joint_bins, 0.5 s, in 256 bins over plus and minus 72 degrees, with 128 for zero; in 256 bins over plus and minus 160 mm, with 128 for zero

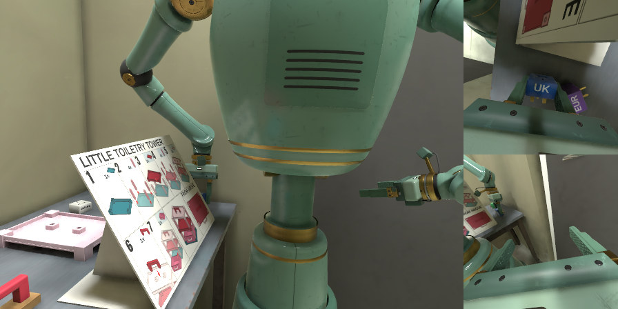R joints -53 21 8 98 -61 58 -151, 146 -257 140, 71 65 -28, 68 -73 3, 110. L joints 51 45 -108 94 79 -64 73, 266 256 43, -18 0 -98, 10 100 -1, 48. Torso joints 508. Base. Camera -631 124 346, 99 3 -16, 4 -100 4

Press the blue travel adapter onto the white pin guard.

128 128 128 128 128 128 128 255 140 156 134 150 152 121 128 88 128 128 128 128
